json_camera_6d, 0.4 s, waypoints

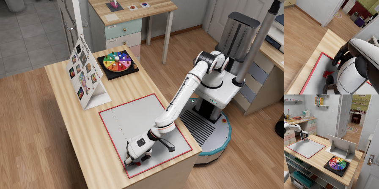R -24 361 1319, -8 67 74, -90 27 -34, 19, tips 24 38 154, 24 95 157, 9 61 105, -14 57 94, -30 56 84. Base. Camera 1267, 5 -66 -75
{"arm": {"position": [-0.024, 0.361, 1.319], "rotation": [0.423, 0.698, -0.578, -0.902, 0.265, -0.340], "gripper": 0.019, "thumb": [0.024, 0.038, 0.154], "index": [0.024, 0.095, 0.157], "middle": [0.009, 0.061, 0.105], "ring": [-0.014, 0.057, 0.094], "little": [-0.030, 0.056, 0.084]}, "base": [0.000, 0.000, 0.000]}

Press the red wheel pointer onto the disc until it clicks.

{"arm": {"position": [-0.023, 0.374, 1.337], "rotation": [0.437, 0.695, -0.572, -0.896, 0.277, -0.348], "gripper": 0.010, "thumb": [0.025, 0.043, 0.154], "index": [0.025, 0.087, 0.156], "middle": [0.009, 0.062, 0.105], "ring": [-0.014, 0.057, 0.093], "little": [-0.030, 0.056, 0.084]}, "base": [0.000, 0.000, 0.000]}
